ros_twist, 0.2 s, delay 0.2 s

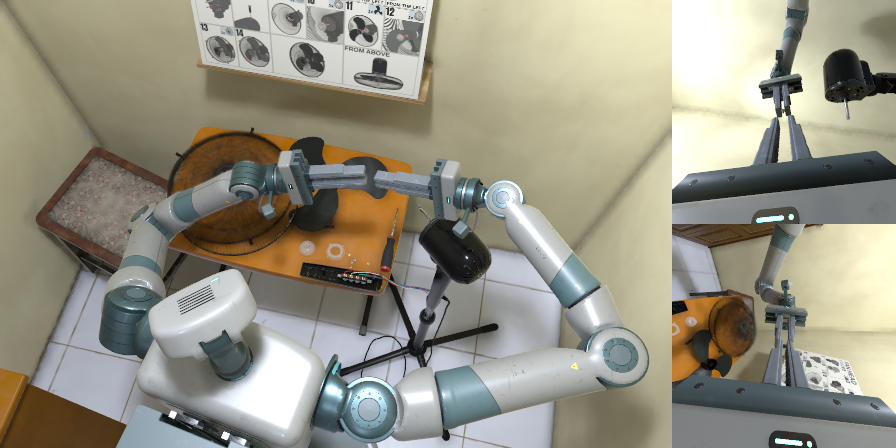R 526 -111 1138, 1 97 -25, 19 25 95, 7. L 528 -62 1126, 27 -94 19, -15 -24 -96, 16. Base. Camera -102 -276 2259, 40 18 -90, 35 -94 -3

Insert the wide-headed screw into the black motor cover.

right_twist: {linear: {x: 0.055, y: -0.257, z: -0.037}, angular: {x: 0.11, y: 0.50, z: -0.45}}
right_gripper: {position: 0.004}
left_twist: {linear: {x: 0.004, y: -0.077, z: -0.036}, angular: {x: 0.95, y: -0.99, z: -0.12}}
left_gripper: {position: 0.019}
cmd_vel: {linear: {x: 0.000, y: 0.000}, angular: {z: 0.00}}
